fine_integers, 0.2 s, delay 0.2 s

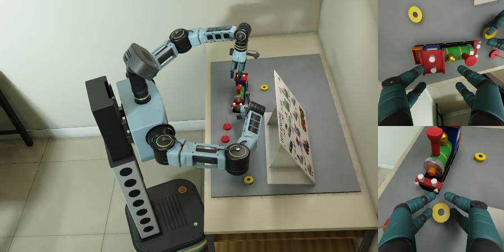R 511 16 835, 10 70 -71, 99 -15 0, 14, tips 19 -17 129, 19 13 128, -19 25 131, -19 -24 131. L 543 190 937, -16 0 -99, -57 -82 9, 60, tips 19 38 131, 19 -38 131, -19 -38 131, -19 38 131. Base. Camera -7 -1252 2213, 12 68 -72, 94 -31 -13
51130,1561,83471,-19070,-16371,-7878,1406,1858,-1687,12851,1857,1339,12793,-1857,2455,13067,-1857,-2417,13054,54334,18984,93688,29416,-9319,-2305,5956,1863,3805,13132,1857,-3771,13073,-1857,-3784,13105,-1857,3764,13119,0,0,0

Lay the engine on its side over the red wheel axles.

51117,1573,83476,-19061,-16369,-7877,1400,1858,-1724,12900,1857,1304,12780,-1857,1304,12739,-1857,-1288,12751,56481,19276,92546,29786,-8364,-3492,5981,1863,3750,13130,1857,-3805,13074,-1857,-3818,13106,-1857,3784,13121,0,-1,0
